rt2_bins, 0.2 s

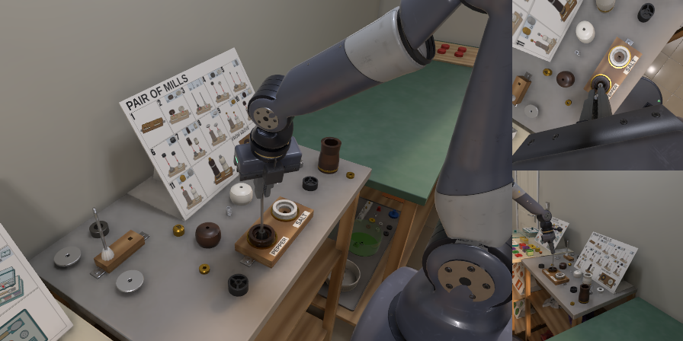R 429 -43 154, 20 -18 -96, -64 -77 1, 5. Base. Camera 95 489 648, 45 -68 -58, -83 -55 1

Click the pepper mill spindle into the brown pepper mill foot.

0 128 128 124 128 128 128 254 128 128 128
